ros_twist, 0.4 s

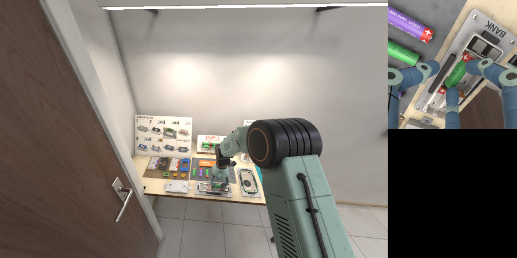R 499 84 45, 0 0 -100, -100 6 0, 37, tips 0 -26 146, 23 13 147, -23 14 147. Base. Camera 59 212 737, 81 2 -59, 3 -100 0

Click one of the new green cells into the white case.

twist: {linear: {x: 0.003, y: 0.000, z: -0.037}, angular: {x: 0.00, y: 0.00, z: 0.00}}
gripper: {position: 0.038}
thumb: {thumb_x: 0.000, thumb_y: 0.000, thumb_z: 0.000}
index: {index_x: 0.000, index_y: 0.000, index_z: 0.000}
middle: {middle_x: 0.003, middle_y: -0.001, middle_z: -0.001}
cmd_vel: {linear: {x: 0.000, y: 0.000}, angular: {z: 0.000}}
